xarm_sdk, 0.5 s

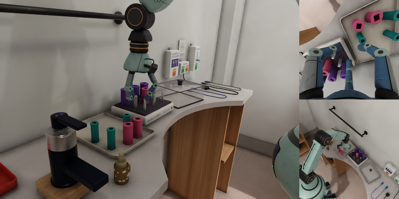R 479 175 122, 2 0 -100, 69 72 2, 50, tips 0 -33 146, 28 17 146, -29 16 147. Base. Camera -18 639 350, 65 -69 -33, -72 -70 4
arm.set_servo_cartesian([479.0, 175.3, 121.6, 179.0, 0.7, 136.1])
arm.set_gripper_position(299)
arm.move_thumb(0.0, -33.0, 146.4)
arm.move_index(28.4, 16.9, 146.4)
arm.move_middle(-28.6, 16.5, 146.7)
base.move(0.0, 0.0, 0.0)

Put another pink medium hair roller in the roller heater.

arm.set_servo_cartesian([421.4, 261.9, 91.5, 179.9, -0.1, 146.0])
arm.set_gripper_position(302)
arm.move_thumb(0.0, -33.1, 146.4)
arm.move_index(28.3, 16.9, 146.3)
arm.move_middle(-28.5, 16.3, 146.7)
